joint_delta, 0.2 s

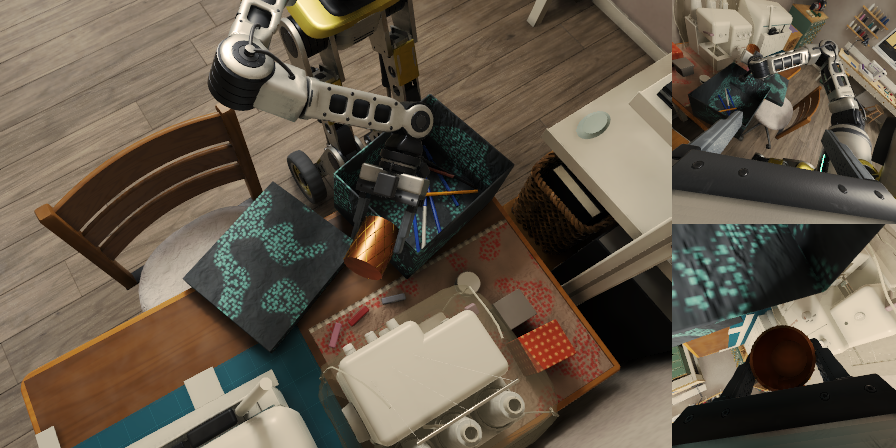R joints 108 44 -124 109 -140 95 -44, 538 -337 207, 57 -67 -47, 82 52 24, 68. L joints 80 34 -17 134 -70 89 45, 255 53 458, 16 -84 -51, -89 -35 29, 110. Torso joints 393. Camera 752 -566 1063, -30 20 -93, 54 84 0

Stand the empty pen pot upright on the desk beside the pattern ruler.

R480549524452529495560490 L501500500500500500500500
